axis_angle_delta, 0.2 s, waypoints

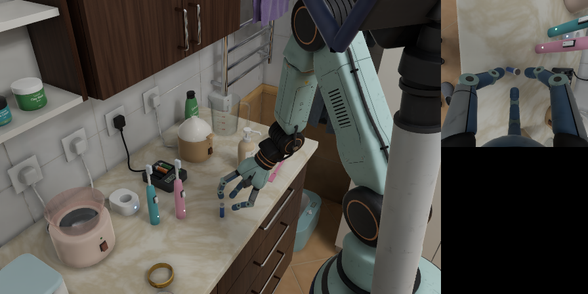R 372 -87 74, 45 35 -82, 86 -42 30, 40, tips 0 -28 147, 25 14 147, -24 14 147. Camera -39 613 814, 44 -69 -57, -84 -54 0

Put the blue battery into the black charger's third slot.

position: 1.7 1.1 -1.5; rotation: 0.44 0.82 -0.37 0.4; gripper: 3.3; thumb: 0.0 0.4 -0.1; index: -0.3 -0.2 -0.1; middle: 0.3 -0.2 0.0
